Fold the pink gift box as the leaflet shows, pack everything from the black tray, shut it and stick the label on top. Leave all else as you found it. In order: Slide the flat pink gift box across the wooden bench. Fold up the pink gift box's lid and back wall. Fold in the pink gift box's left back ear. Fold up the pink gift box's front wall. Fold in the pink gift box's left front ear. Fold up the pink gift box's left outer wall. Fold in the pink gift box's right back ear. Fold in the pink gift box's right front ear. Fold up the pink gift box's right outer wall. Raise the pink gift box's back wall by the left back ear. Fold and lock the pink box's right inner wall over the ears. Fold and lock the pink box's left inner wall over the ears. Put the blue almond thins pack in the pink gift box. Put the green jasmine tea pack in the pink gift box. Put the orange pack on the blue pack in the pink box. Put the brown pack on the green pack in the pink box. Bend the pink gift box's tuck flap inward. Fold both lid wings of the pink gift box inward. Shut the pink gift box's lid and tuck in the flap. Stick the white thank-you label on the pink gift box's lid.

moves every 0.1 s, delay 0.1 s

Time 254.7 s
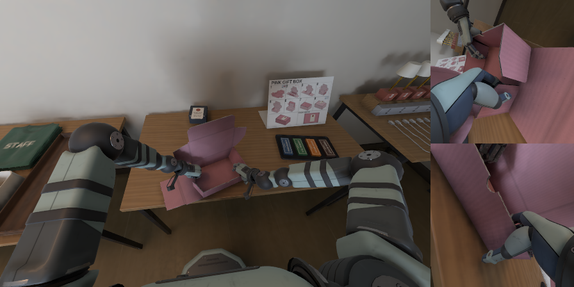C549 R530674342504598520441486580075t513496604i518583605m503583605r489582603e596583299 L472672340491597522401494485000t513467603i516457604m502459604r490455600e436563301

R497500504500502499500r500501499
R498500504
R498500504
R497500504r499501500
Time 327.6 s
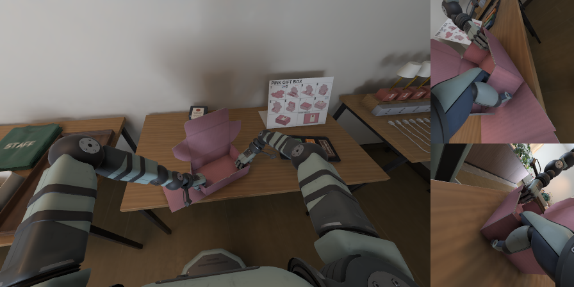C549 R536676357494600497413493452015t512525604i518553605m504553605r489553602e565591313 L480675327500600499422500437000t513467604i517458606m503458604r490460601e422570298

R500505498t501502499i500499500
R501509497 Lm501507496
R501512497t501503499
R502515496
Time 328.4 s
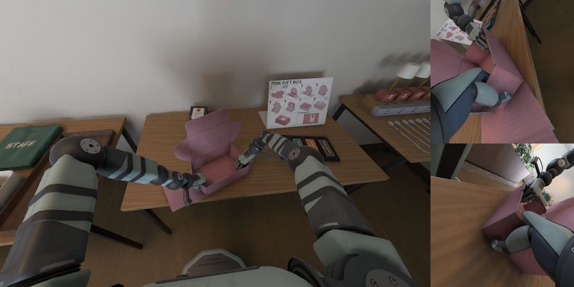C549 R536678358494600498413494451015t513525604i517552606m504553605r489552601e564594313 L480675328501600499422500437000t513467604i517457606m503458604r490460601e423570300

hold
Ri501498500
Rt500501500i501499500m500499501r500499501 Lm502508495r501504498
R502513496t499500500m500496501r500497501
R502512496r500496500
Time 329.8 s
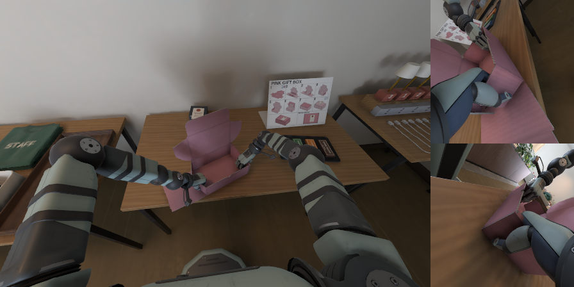C549 R537678358495600498413495451006t513528604i517546604m503547604r490547602e564593313 L480675328501600499422500437000t513467604i517457606m502459604r490460601e423570300

hold
R501506497 Lm503509495
hold
R501505497
hold
R500504497
hold
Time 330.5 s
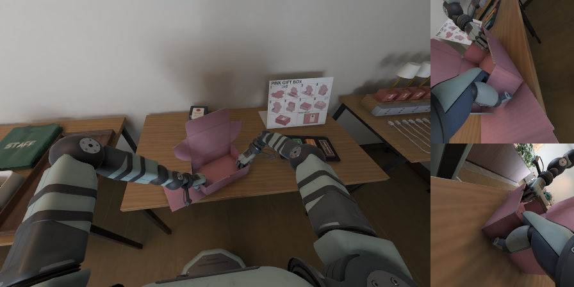C549 R537677358495600498413495451004t513528604i519544603m503545603r489546601e564593313 L480675328500600499422500437000t513467604i517457606m502459604r490460601e422570299

hold
R503501499497500503500t503524490i498491496m500497499
R506499500t501507498i499497499m500499500r500499500
R505497500497501503500t500499500i501500500m500501500r500501500 Lm503509494r500503498
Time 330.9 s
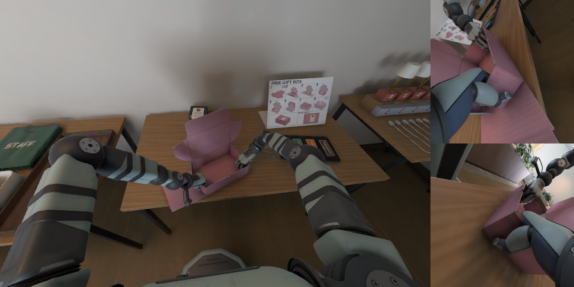C549 R537677358494600497413494451005t513527604i518544604m503545603r489546601e564593313 L480675328501600499422500437000t513467604i517457606m502459604r490461601e422570299

R502495498497501504500t500501500i501499500m500500499r500500499
R501494497497500504500t500501499i500499499m500500499r500500499
R500493497498500504500i500500499 Li498522488r501501500
R498492498498500503500t500499499i500502499m500503500r500503501
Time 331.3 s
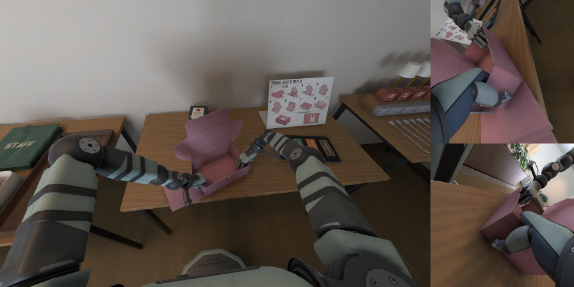C549 R537676357491599494413489452008t513525604i519545604m503546603r489546601e564594312 L480675327500600499422500437000t513467604i517457606m502459603r489461601e422570298

R498493498498500503500t500499499i500503499
R497494497499500503500t500496500i500508501m500507501r500508501 Lr500503499
R497494497499501503500t500498500i500508501
R497494497499500502500t500496500i499512501m500508501r500509500
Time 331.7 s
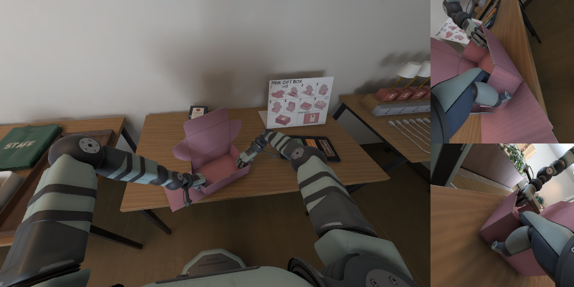C549 R536673356487599492413485452019t513521604i519552604m503552603r489552602e565594312 L480675327500600499422500437000t513467604i518457606m502459603r490461601e422570298

R497495497499500502500t500499500i499505501m500505501r500504500
R496496497499500502500t500496500i499505501m500508501r500506500
R497497497499500502500t501494500i499505500m501511501r500507500
R498498497t501494500m500508500r500507500
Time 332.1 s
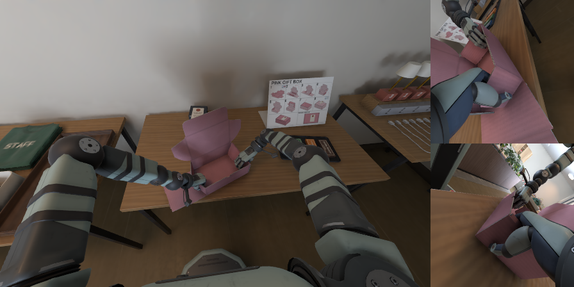C549 R535672356484598491414482453033t513515604i518561605m503561605r489560602e566593312 L480675327500600499422500437000t513467604i518457606m502459603r489461601e422570298

R499499498499500501500i500503500m500502500
Rt499500500i500502500
R499500498500500500500t499502500
hold
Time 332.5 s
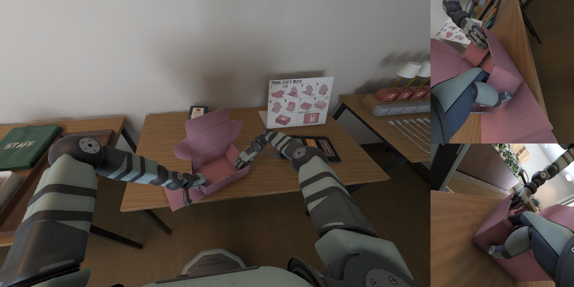C549 R534672356483598490414480453042t513511604i518566605m503566605r489566602e566594312 L480675328500600499422500437000t513467604i518457606m502459603r489461601e422570298

Rt500502500r500499500
R500499499t500507500i500497500m500498500r500495500
R501500499500500499500t501511499i500494500m500497500
R502502500501501498500t501513498i500493499m500496499
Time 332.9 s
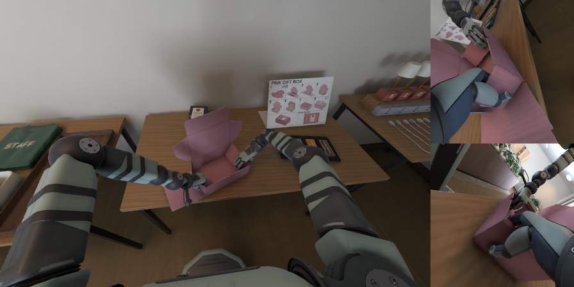C549 R535671356483598490414480453038t513514604i518565605m503565605r489563602e566594312 L480675328500600499422500437000t513467604i518457606m502459603r489461601e422570298

R502503500501501498500
R502503499501500498500t501512498i500494499m500496499r500496500 Lt502468482r501502499
R501504499501500498500i500494500r500496500
R501504499501500498500i500494499m500497500r500496500
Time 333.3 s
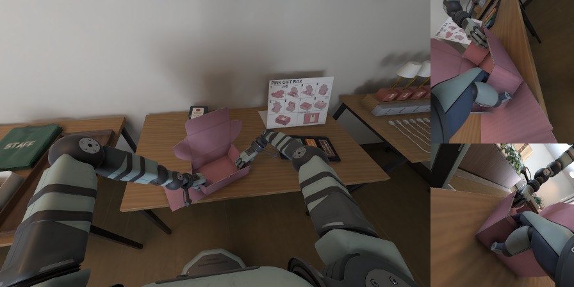C549 R536673356486599491413484453026t513522603i518559604m503561604r489560602e566594311 L480675327500600499422500437000t513467604i518457606m502459603r489461601e422570298

R500504499501500498500t501508498i500494499m500497500r500496500
R500504499501500497500t501507499m500497500
R500504499501500497500
R500503499501500498500t500506499i500496500m500498500r500498500
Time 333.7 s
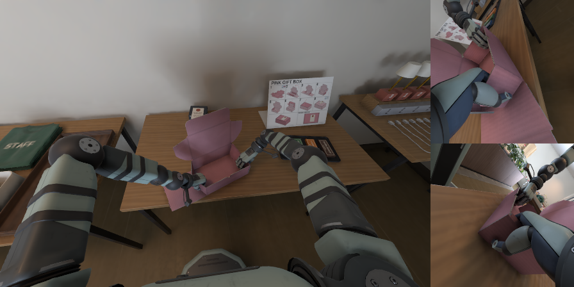C549 R537674357489599493413487453017t513527603i518555604m503557604r489555602e565594312 L480675328500600499422500437000t513467604i518457606m502459603r490461601e422570299

R500503499502500498500t500506499i500496499m500498500r500497500
R500502499i500495499m500497500r500497500
R500501498t500505499r500497500
R500501498500500499500t500505499i499496499m500498500r501498499
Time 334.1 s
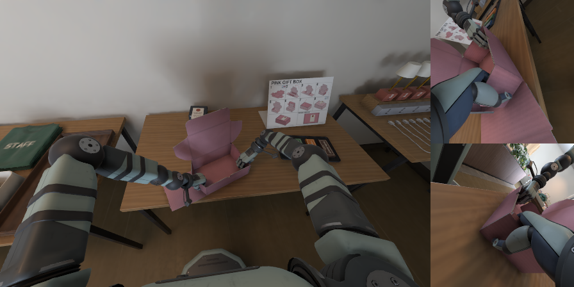C549 R538675357491600495412490453012t513529603i518552604m503554604r489553602e565593312 L480675328500600499422500437000t513467604i518457606m502459603r490461601e422570299

Rt500506499r501497499
Ri500496500m500498500
Rr500499500
Rt501506498i500495499m500498500r500499500
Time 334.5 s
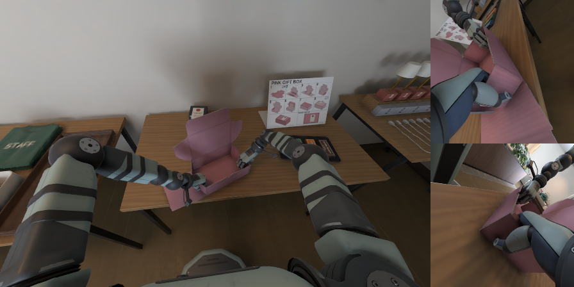C549 R538675357492600495412491453009t513530603i517551604m503552604r490552602e566592312 L480675328500600499422500437000t513467604i518457606m502459603r490461601e422570299

Rm500498500r500498499
Rt501507499
Ri500496499
Rt501507498i500496499m500498499 L497506497500501501500t500483493i499512495m502505497r500501499
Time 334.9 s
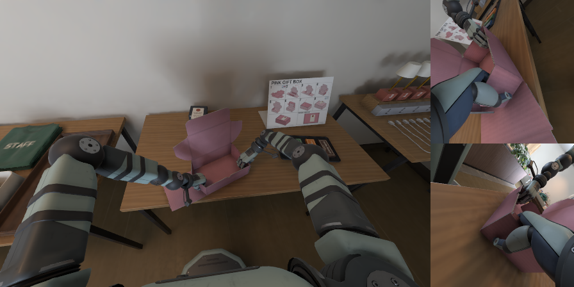C549 R538675357492600495412491453007t513531603i517550604m503551604r490551601e565592312 L480675328500600499422500437000t513467604i518457606m502459603r490461601e422570298

R498501498t501508498i500495499 L497505497501502501500t501500500i500501500m500501500r500501500
L496503497501502502500t500501500i499500500m500499500r500499500
Rm500498500 L496502496501502502500i498500500
L497499497502502501500t499500500i499499500m500499500r500498500
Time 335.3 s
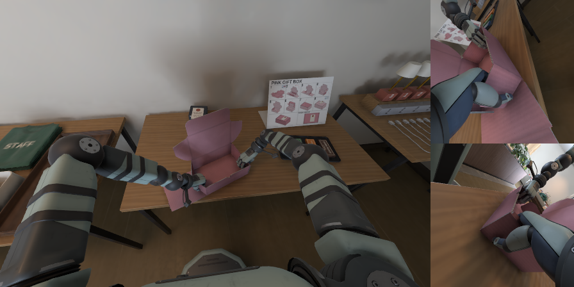C549 R538675357492600495412491453006t513531603i518549604m503550604r490551601e565592312 L479675327499600500421499439000t513470604i518455606m502458604r490461601e422570298

Ri499495499m500497500 L498498497502503501500t499501500i500497501m499498500r500498500
Rm500497499 L498497498502503501500t499504499i500495499m499495500r500494500
Ri500494498 L498497498t499508500i500489499m500490501r500489501
Rt500508498 L498496499501502501500t500510500i500490496m501489501r499488501
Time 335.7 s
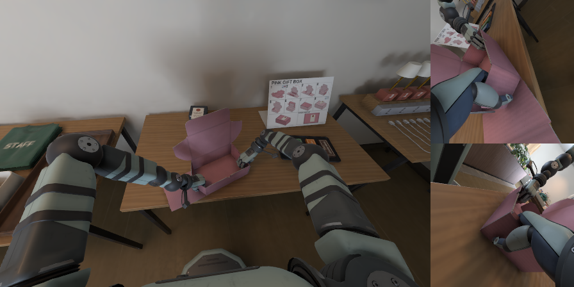C549 R538675357492600495412491453005t513531603i517549605m503550605r490551601e566592312 L479675326497600503419500442006t513472604i518452606m501455604r490456601e422569298

L499496499502502501500t500511500i500487498m500489501r500489501
L499497498502503501500t500511500i500489500m501487501r500489500
Rt500508497m500497499r500500501 L499497498t500511500i500490502m501487501r501487500
L496496503502504501500t500506500
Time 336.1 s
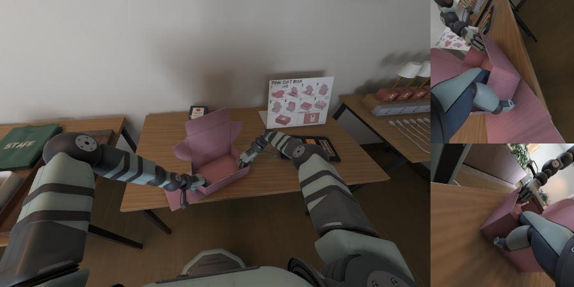C549 R538675357492600495412491453005t513531604i518549605m503549605r490551601e566592312 L478674326496600505417500445035t512485604i518437604m502439605r489441602e422567298

L492496510504508503500r500493500
L489496516505511504500i500499500
Rr500498499 L488497518504513504500
L488499518504512504500
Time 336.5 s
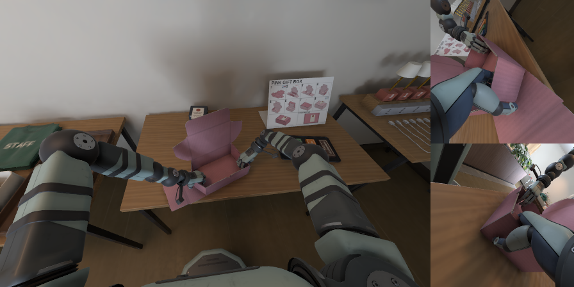C549 R538675357492600495412491453005t513531603i518549605m503549605r490551602e566592312 L475672331493599511411499455044t512489604i518433606m503433605r490432602e422565298

L489501517503511504500
L490504515503510503500
L492505513503509503500
L493504510502506503500
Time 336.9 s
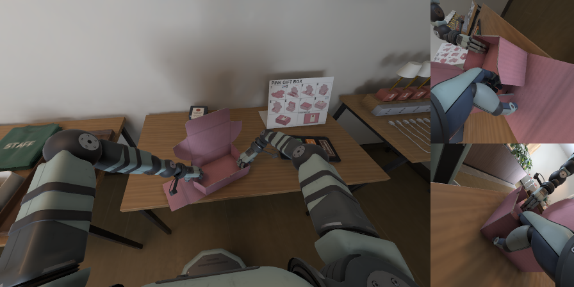C549 R538675357492600495412491453005t513531603i518549605m503549605r490550602e566592312 L470673338490598516405496470044t512489604i518432606m503433605r489432602e423565298

L496501505501503501500
L499500500500501500500
hold
Lt500496500i500504500m501504500r500504500
Rm501496498r500499500 Lt500494500i500505500m501505500r500505500
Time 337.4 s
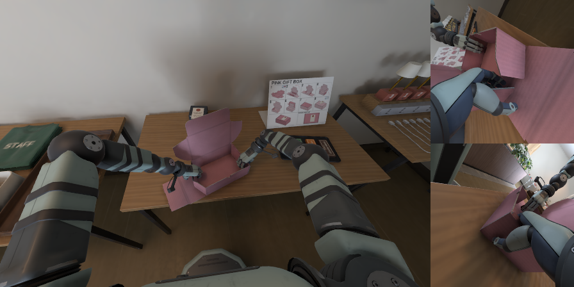C549 R538675357492600495412491453005t513531603i518549604m503549605r490550602e566592312 L469674340489598518404494474044t512489604i518432606m503433605r489432602e424567298

Li500505500m500505500r500505500
Lt500496500i500506500m500505500r500505500
Lt500496500i500506500m500505500r500505500
Lt500496500i500506500m500505500r500506500
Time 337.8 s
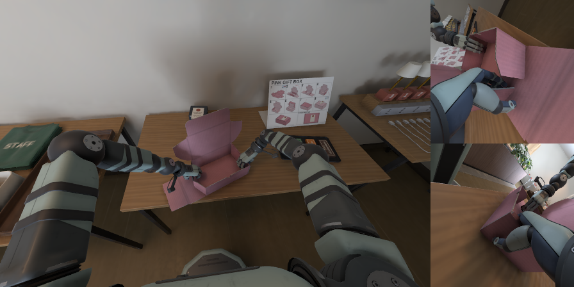C549 R538675357492600495412491453005t513531603i518549604m504549604r490550602e566592312 L469674340489598518404494474033t512484604i518439606m503439605r489438602e424567298

Lt500496500i500506500m500505500r500506500
Lt500496500i500506500m500506500r500506500
Lt500496500i500506500m500506500r500506500
Lt500496500i500506500m500506500r500506500
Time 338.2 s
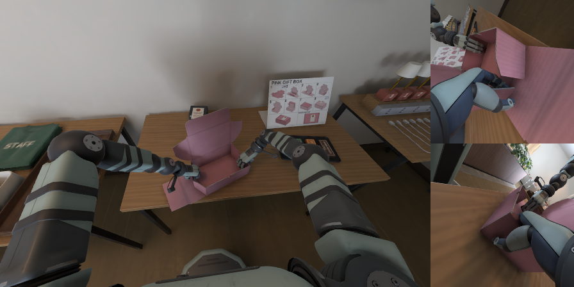C549 R538675357492600495412491453005t513531603i518549604m504549604r490550602e566592312 L469674340489598518404494474021t512479604i518446606m503445606r489445602e424567298

Lt500496500i500506500m500506500r500506500
Lt500496500i500507500m500506500r500506500
Lt500495500i500507499m500506499r500506500
Lt500495500i500505499m500506499r500505499
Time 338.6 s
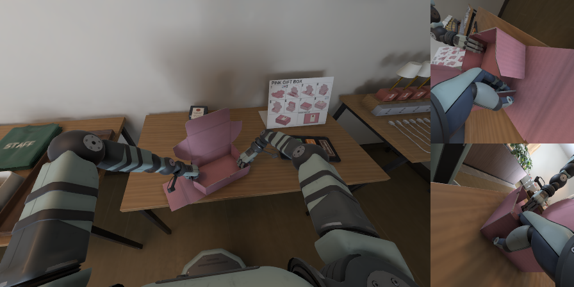C549 R538675357492600495412491453005t513531603i518549604m504549604r490550602e566592312 L469674340489598518404494474009t513475604i518453606m503453606r489453603e424567298

Lt500499499m500501499r500502499
Lt501487495i499507497m500502498r501504498
Lt503474488i499514493m500506496r501505498
Lt504468483i498517490m501509495r501507497
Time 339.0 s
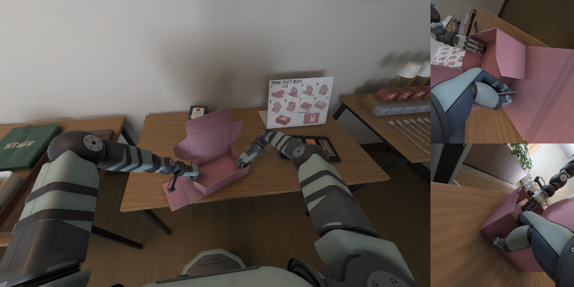C549 R538675357492600495412491453005t513531603i518549604m504549604r490550602e566592312 L469674340489598518404494474001t512472604i517460605m503456605r489454603e424567298

L500500499500499500500t505470485i499516491
L502503499500497499500i499517491m501509496
L504505498500496499500
L504506498500496500500t505470484
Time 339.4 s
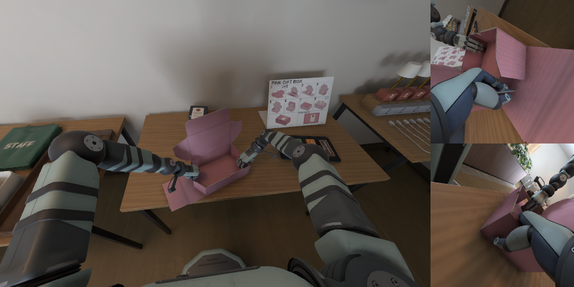C549 R538675357492600495412491453005t513531603i518549604m504549604r490550602e566592312 L470674341490598518404495472000t512470603i517461604m506458604r489455602e424567299

L504509497500496500500m498507496
L503510497500496499500
L502509497500496499500
hold
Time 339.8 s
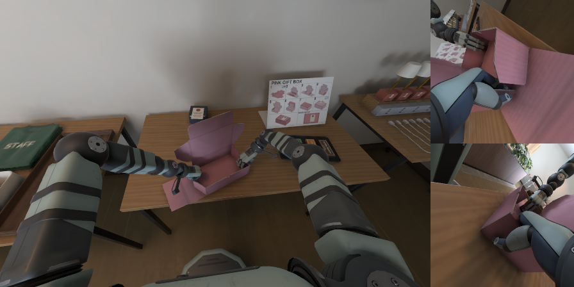C549 R537675357492600495412491453005t513531603i518549604m504549604r490550602e565592312 L472675341490598518406496467000t512470603i517461604m504459604r489457602e425569299

hold
hold
R500505497t500506498i499496499m500496498
R500510497
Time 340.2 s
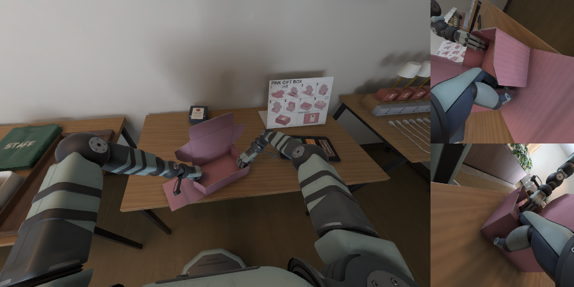C549 R538675357492600495412491453005t513531603i518549604m504549604r490550602e565592312 L473676341490598519406497465000t512470603i517461604m504459604r489457602e425569299

R500514496
R500517495m500497499
R501520495t501508498i500497499m499500501
R502522494
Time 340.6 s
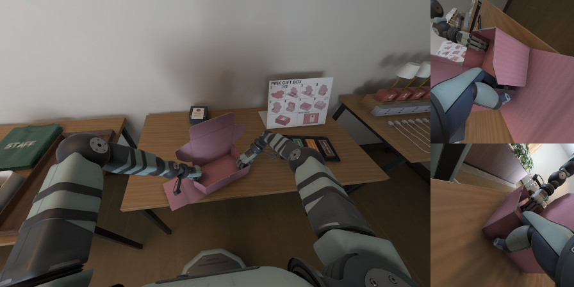C549 R538677358492600496412492452005t513529604i517547604m504548603r490549602e565595313 L473676342490598519406497465000t512469603i517461605m504458604r489456602e426570301

hold
hold
hold
R502518494t501511497i500497499 L500504499t503484494i499509496m500504498r501502499
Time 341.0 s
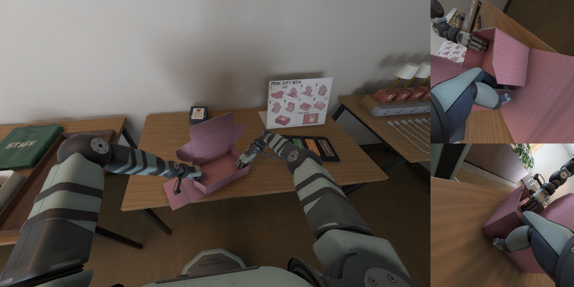C549 R538677360493600498413493452006t513529604i517547604m503548604r490549602e564597314 L473676343490598519406497465000t512469603i517461605m504458604r489456602e426570302

R502514494t501511496m501499499 L500502499t500499500i500501500m500501500r500500501
R502511495 L500501499t500501500i500499500m500499500r500499500
R502508495t501511496 L500499499
R501507495 L500497499t500500499i500497501m500499500r500499499
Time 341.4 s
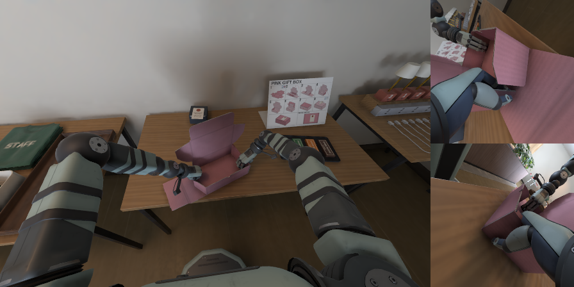C549 R538677358493600497412492452006t513530604i517547604m504548604r490549602e564595313 L472676341490598518406497465001t511472604i517460605m503457604r489455602e426569300

L500496499i500497500m500499500r500498500
R501507495r500499500 L500496500t501504499i500492500m500495500r500495500
L500494500t501508501i500485499m500490501r500490500
L501487499500498500500t501509501i501484500m500489501r500492500
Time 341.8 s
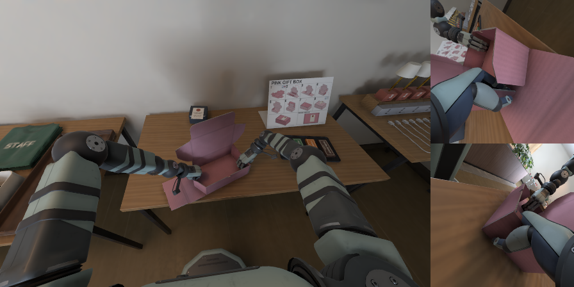C549 R538677358493600496412492453006t513530604i517548604m504549604r490549602e565594312 L472674341489598518406496465007t512474603i517456605m503454604r489451602e425568299

L503477497500495499500t501504501i501490500r500494500e493482495
L504464495500491498500t500500501m500496500r500497500
L505456496500488498500t500498500
L513457501500487496500t500498500
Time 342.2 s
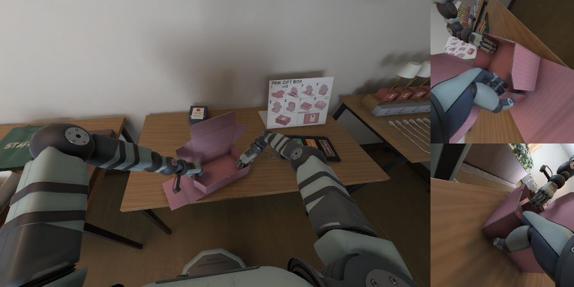C549 R538677357492600496412491453006t513530604i517548604m504549604r490549602e565594312 L473663339490598517410498457023t512480604i518443605m503444605r489443602e423560297

L521466506500486494500
L530479514499485491500
L536489520499485489500
L539496522499486489500
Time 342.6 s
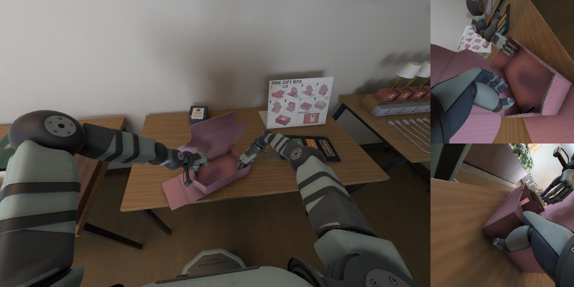C549 R538677358492600496412492453006t513530604i517548604m504549604r490549602e565594312 L483650343496599515421506439022t512478604i518443605m503444605r489443602e425551295

L540496522500486489500
L540496524501486489500
L541496526502487489500
L540497527504490490500e526524508
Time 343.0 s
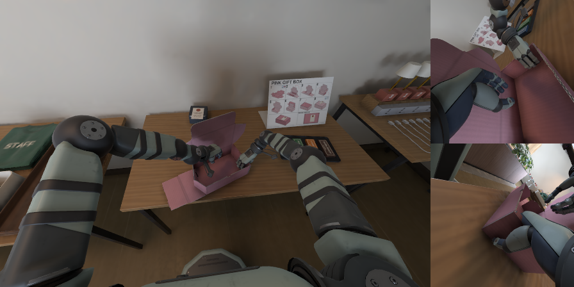C549 R538677358492600496412492453006t513530604i517548604m504549604r490549602e565594312 L500649353509598516437518424022t513478604i518443605m503444605r489443602e435557299

L538497527506492492500e526524506
L531498523506495495500e524521504
L522498517505496497500
L511499509503498498500
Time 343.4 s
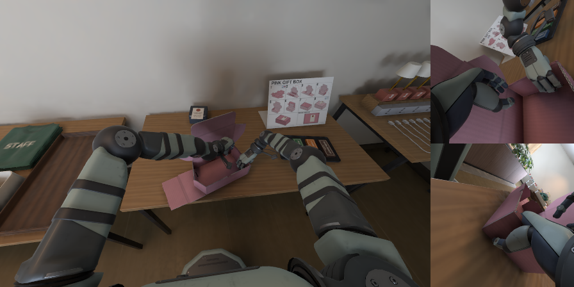C549 R537677357492600496412491452005t513530604i517548604m504549604r490549602e565594312 L515648364516596524447529420022t513478604i518443605m503444605r489443602e445566302

hold
hold
hold
hold
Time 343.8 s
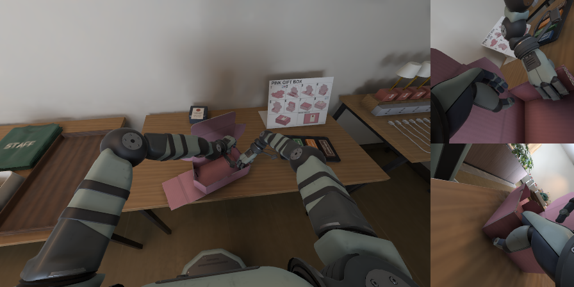C549 R537677357492600496412491452006t513530604i517548604m504549604r490549602e565594312 L517647366517595526449531420022t513478604i518443605m503444605r489443602e448568302

hold
L498499499
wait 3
Lt504499500i500496501m500499500
Rt502511497 Lt524488498i500484501m500489503r500495501
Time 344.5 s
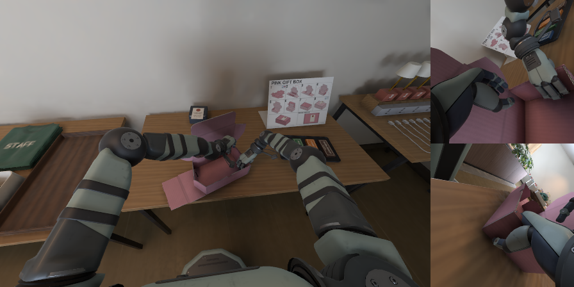C549 R537677357492600496412491452006t513530604i517548604m504549604r490549602e565594312 L517647365517595526449531420022t513478604i518443605m503444605r489443602e447567302

Lt539471487i502458493m500466503r499477502
Lt538457474i504450483m500443491r497454494
Lt516451464i504457477m501448483r497447481
Lt496461469m501465479r498464482
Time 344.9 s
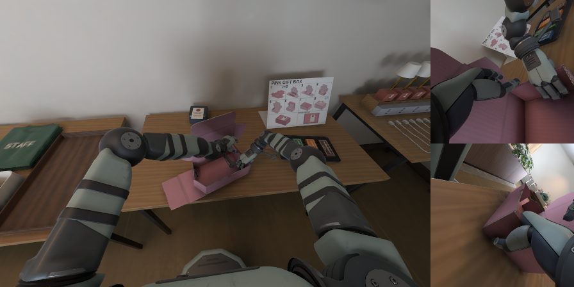C549 R537677357492600496412491452005t513530604i517548604m504549604r490549602e565594312 L517647365517595526449531420034t553453593i520404600m503408608r488418604e447567302

Lm500484487r499483488
Ri500496498 Lt493493495i499501500m500494495r500496496
Lt498505504i494519515m499517512r500507505
Lt495517510i491546524m499559516r501538516
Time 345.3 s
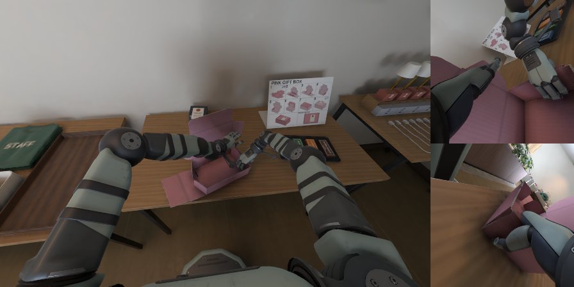C549 R537677357492600496412491452005t513530604i518548604m504549604r490549602e565594312 L517647365517595526449531420025t550415563i522382584m504373588r486382586e447567302

Lt486529510i494568518m501583488r504573499
Lt475536501i498555507m502566463r506571468
Lt475532495i500531498m503530463r505541455
Lt485519494m501506482
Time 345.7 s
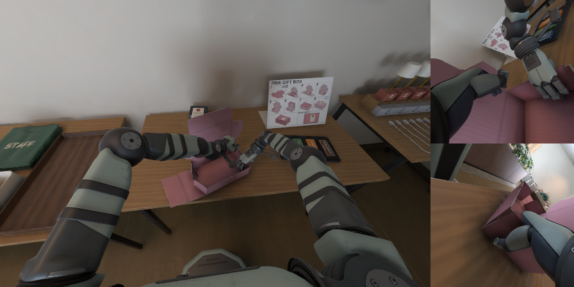C549 R537677357492600496412491452005t513530604i518548604m504549604r490549602e565594312 L516647365517595526449531420000t535442574i514446608m504457583r490455586e447567302

Rr500499499 Lt492509497i500504499m500502494r500501489
Lt496504498i501504499m500500496
L502502502t498502499
L507506508
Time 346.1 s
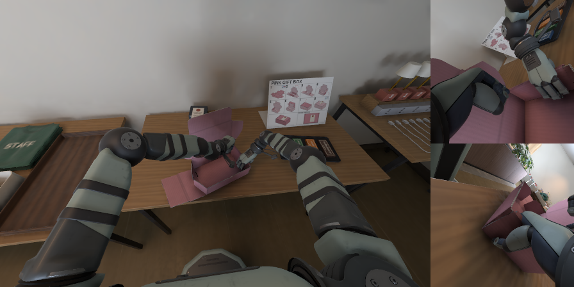C549 R537677357492600496412491452005t513530604i518548604m504549604r490549601e565594312 L516647365517595526449531420000t519462568i514457605m505464564r492466556e447567302

L511511513i500501500
L514513516i500501500
L514512516
L513511515
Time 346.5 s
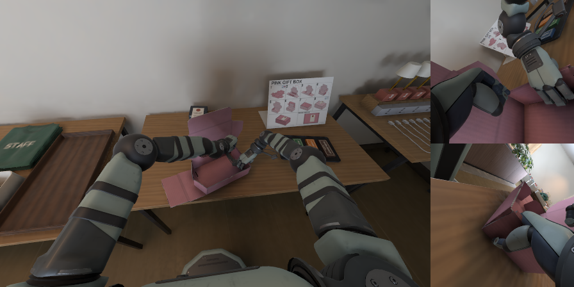C549 R537677357492600496412491452005t513530604i518548604m504549604r490549601e565594312 L521651370517595526449531420000t518463568i515459605m505463563r492466556e453573302

L508508511
L503504505
hold
hold
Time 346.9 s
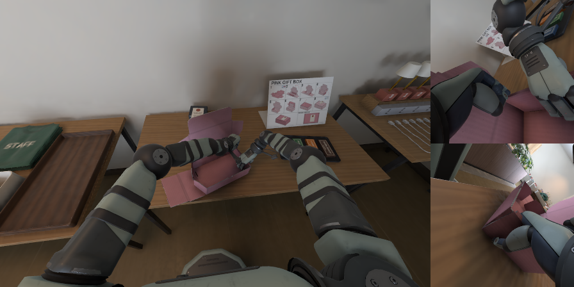C549 R537677357492600496412491452005t513530604i518548604m504549604r490549601e565594312 L524655375517595526449531420000t518463568i515460605m505463563r492466556e459580301

Rr500499500
hold
L500501500
L500503500
Rt502511496 L501505499
